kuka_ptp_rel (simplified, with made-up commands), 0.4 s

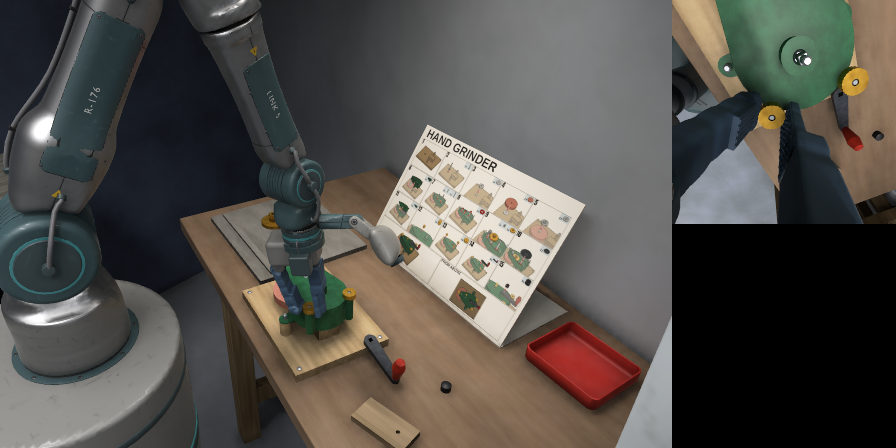R joints 26 23 140 -22 12 147, 359 -181 110, 7 -12 -99, 47 -87 14, 23. Torso joints 257. Base. Camera -213 -674 759, 66 52 -54, 62 -78 1

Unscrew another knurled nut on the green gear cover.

PTP_REL {A1 1.57, A2 -0.03, A3 0.58, A4 20.35, A5 -2.72, A6 -51.48}
GRIP(10.1)
